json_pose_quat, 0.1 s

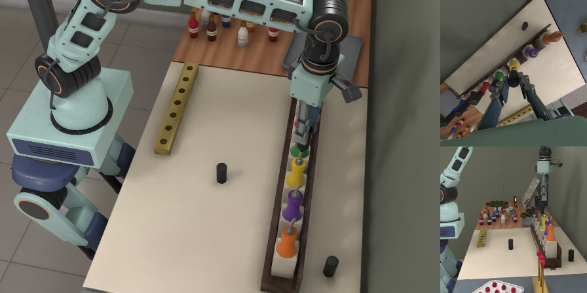R 567 -53 1088, 0 1 -100, -38 -93 -1, 25. Base. Camera 541 -785 1903, -13 62 -77, 98 21 0
{"arm": {"position": [0.567, -0.053, 1.088], "rotation": [0.004, -0.981, 0.192, 0.002], "gripper": 0.025}, "base": [0.000, 0.000, 0.000]}

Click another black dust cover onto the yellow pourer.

{"arm": {"position": [0.565, -0.052, 1.082], "rotation": [0.003, -0.981, 0.192, 0.002], "gripper": 0.000}}
